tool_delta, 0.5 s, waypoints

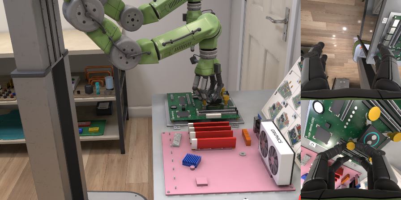R 185 520 1173, 1 100 -2, 81 0 58, 18, tips 19 -17 147, 18 17 146, -18 11 145, -18 -11 145. L 173 420 1534, 0 100 0, 6 0 -100, 126, tips 18 74 147, 18 -74 147, -18 -74 147, -18 74 147. Base. Camera 588, -2 41 91, 100 4 0

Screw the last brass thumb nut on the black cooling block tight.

R504488500501502585485t500505498i499493498m500498500r500502500 L500501500500500501500 B500500500
